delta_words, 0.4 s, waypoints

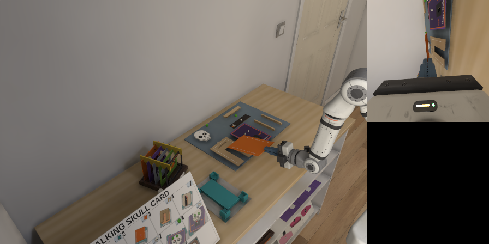R 331 931 1019, -66 28 70, 19 96 -20, 1. Base. Camera 1049, -3 59 80, 100 5 0

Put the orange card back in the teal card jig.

R left 73 down 3 near 130 tipaway 0 close 1 B500500500
